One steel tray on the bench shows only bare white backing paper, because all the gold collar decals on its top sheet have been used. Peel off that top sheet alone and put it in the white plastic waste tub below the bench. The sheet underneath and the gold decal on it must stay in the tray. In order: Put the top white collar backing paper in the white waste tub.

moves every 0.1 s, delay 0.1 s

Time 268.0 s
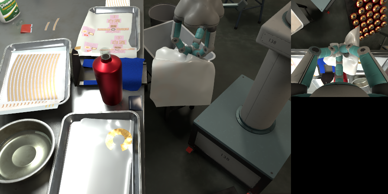C549 R538617396502600500452500412002t500489675i510505674m490505674e625499431

R512509550
R509511551501499499500
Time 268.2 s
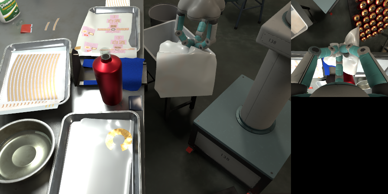C549 R541619407502600500452501412002t500489675i510505674m490505674e629498436

R508512551
R507512551
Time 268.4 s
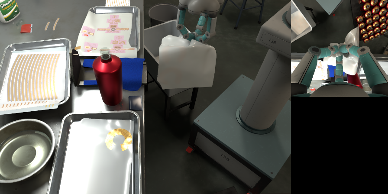C549 R543621418503600500453501412002t500489675i510504674m490505674e631497439

R506513551
R506513551501500499500
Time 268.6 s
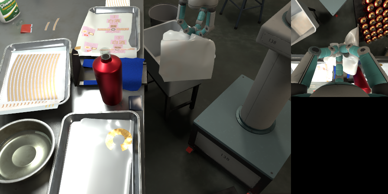C549 R545624429503600499453501412002t500489675i510504674m490505674e633497441

R506513551
R505513551501499500500
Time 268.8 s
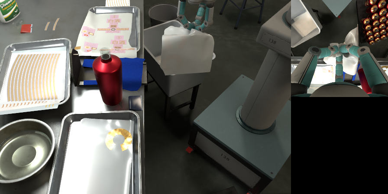C549 R547628443504600499453501412002t500489675i510504674m490505674e633497444

R506513551
R506513551
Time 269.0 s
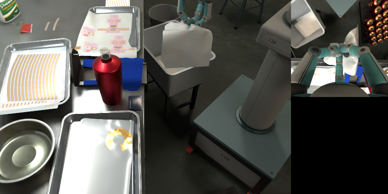C549 R548630452504600499454501411002t500489675i510504674m490505674e632497444

R505513551501500499500
R505513551
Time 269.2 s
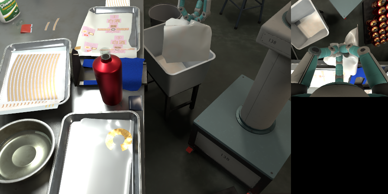C549 R549633463504600499454501411002t500489675i510504674m490505674e631498446

R505513551502499500500
R505515551502499500500
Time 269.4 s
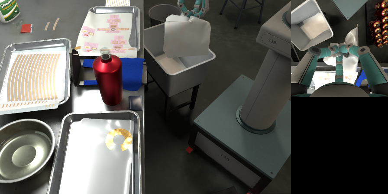C549 R551636474505600499454501411002t500489675i510504674m490505674e628499448

R505516551
R504517551
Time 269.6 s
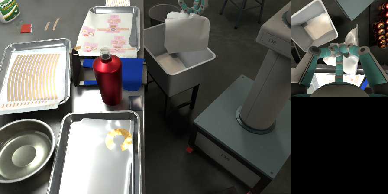C549 R552640485505600499455502411002t500489675i510504674m490505674e625500451

R504519550501500499500
R503521549501499499500
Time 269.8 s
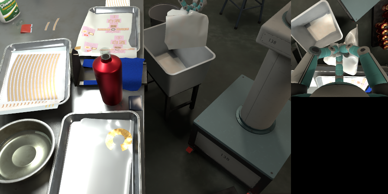C549 R553643496505600499455502411002t500489675i510504674m490505674e620502455

R503523548
R502525547
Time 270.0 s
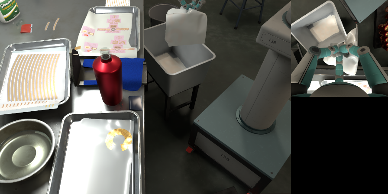C549 R555650509506600499455502410002t500489675i510504674m490505674e613506463

R501527546
R501530545501499499500
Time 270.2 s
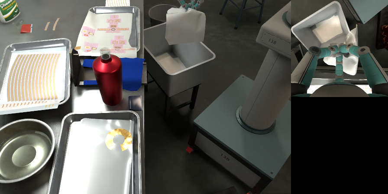C549 R555654517506600499455502410002t500489675i510504674m490505674e610508466

R500532543
R499535541
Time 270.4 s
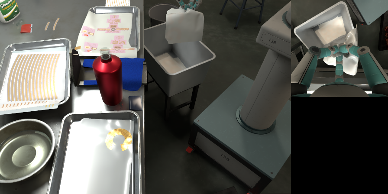C549 R556661527507600499456502410002t500489675i510504674m490505674e605513472

R498538538
R498539533
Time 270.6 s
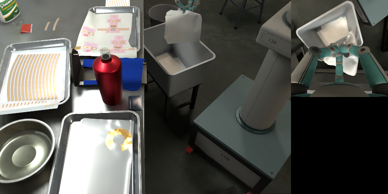C549 R556668535507600499456502410002t500489675i510504674m490505674e601519479

R497538529502499500500
R497532524
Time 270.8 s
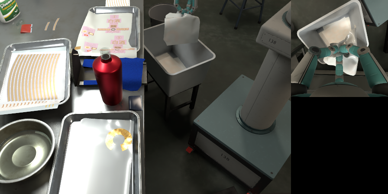C549 R556677542507600499456502410002t500489675i510504674m490505674e597526485

R497526517
R497515510501500500500
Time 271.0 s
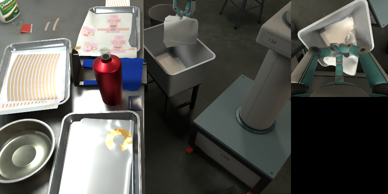C549 R555685548507600500457503410002t500489675i510504674m490505674e593534491

hold
hold
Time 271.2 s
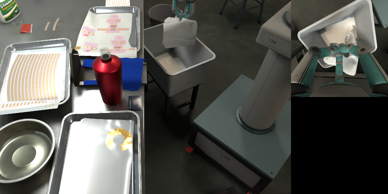C549 R555686549508600500457503410002t500489675i510504674m490505674e592536492

R500500500
hold
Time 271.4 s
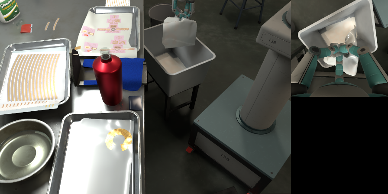C549 R555686549508600500457504410002t500489675i510504674m490505674e592536492

hold
hold
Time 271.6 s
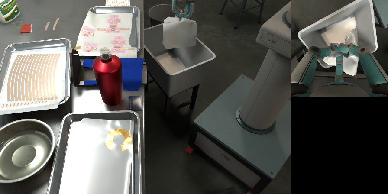C549 R555686549508600500457504410002t500489675i510504674m490505674e592536492

hold
hold
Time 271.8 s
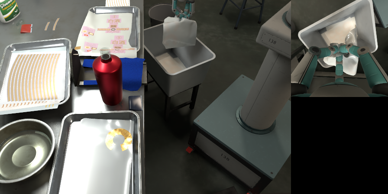C549 R555686549508600501457504410002t500489675i510504674m490505674e592536492

hold
hold
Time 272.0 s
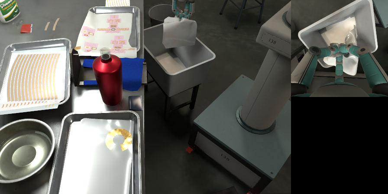C549 R555686549508600501457504410002t500489675i510504674m490505674e592536492

hold
hold
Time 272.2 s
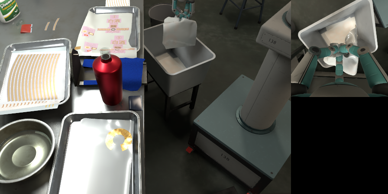C549 R555686549508600501457504410002t500489675i510504674m490505674e592536492

hold
hold
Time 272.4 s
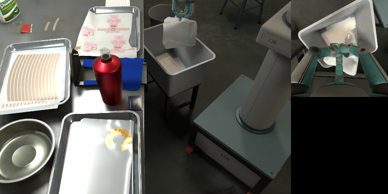C549 R555686549508600501457504410002t500489675i510504674m490505674e592536492

hold
hold
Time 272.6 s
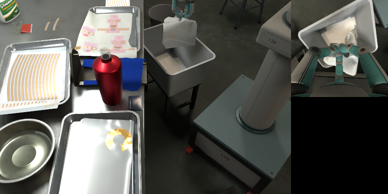C549 R555686549508600501457504410002t500489675i510504674m490505674e592536492

hold
hold
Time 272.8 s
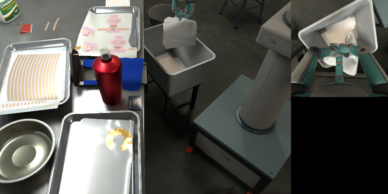C549 R555686549508600501457504410002t500489675i510504674m490505674e592536492

hold
hold
R499511502
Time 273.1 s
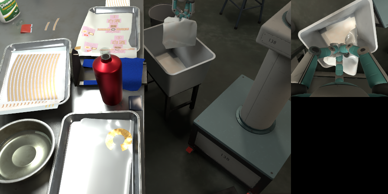C549 R555686549508600501457504410002t500489675i510504674m490505674e592536492

R499524504
R500534505
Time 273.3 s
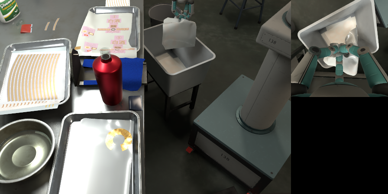C549 R554689549508600500457504410002t500489675i510504674m490505674e592537492

R498538507
R498543507
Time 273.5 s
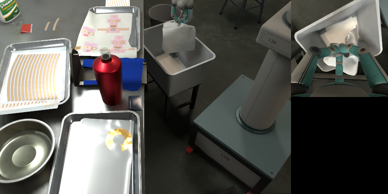C549 R554697551508600500457504410002t500489675i510504674m490505674e589543495

R498545507
R499546506
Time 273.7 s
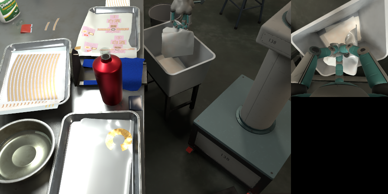C549 R554707552508600500457503410002t500489675i510504674m490505674e587550497

R499546506
R499546506
